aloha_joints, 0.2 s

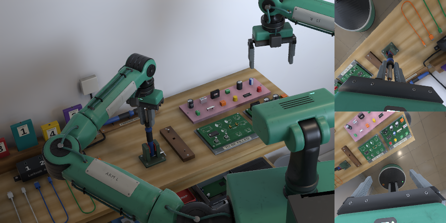R joints 135 18 -108 76 -49 98 -125, 575 -62 334, 0 0 -100, 0 -100 0, 110. L joints 114 56 -97 99 105 -101 -168, 571 338 168, 0 0 -100, 51 86 0, 21. Torso joints 448. Base. Camera -838 337 1283, 79 -4 -61, -11 -99 -8
[1.994, 0.978, -1.697, 1.723, 1.838, -1.760, -2.924, 0.19, 2.355, 0.306, -1.881, 1.330, -0.847, 1.717, -2.182, 1.00, 0.448, 0.000, 0.000, 0.000]

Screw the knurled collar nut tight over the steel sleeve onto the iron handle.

[1.995, 0.977, -1.697, 1.720, 1.840, -1.761, -2.917, 0.33, 2.354, 0.307, -1.881, 1.330, -0.847, 1.717, -2.182, 1.00, 0.448, 0.000, 0.000, 0.000]
